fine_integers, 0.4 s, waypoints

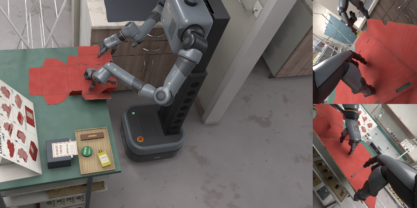R 420 -131 75, 27 -7 -96, 93 28 24, 57, tips 16 -3 124, 28 96 125, 6 44 75, -13 40 66. L 538 36 21, 30 -5 -95, 3 100 -4, 51, tips 17 0 124, 28 -92 125, 6 -44 75, -13 -40 67. Base. Camera 783 1263 1580, -31 -52 -79, -95 25 20
42011,-13085,7521,17315,22968,1551,5684,1637,-342,12401,2806,9604,12531,560,4380,7460,-1310,4015,6650,53780,3593,2088,267,28384,-686,5092,1678,-40,12354,2766,-9176,12531,560,-4387,7506,-1311,-4030,6684,0,0,0

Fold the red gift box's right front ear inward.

42024,-13059,7500,17285,22974,1557,5627,1736,-336,12302,2762,9528,12527,560,4383,7451,-1312,4015,6660,53509,3690,2187,268,28384,-692,5055,1735,-115,12308,2746,-9181,12562,560,-4393,7530,-1313,-4034,6708,5,-1,-4
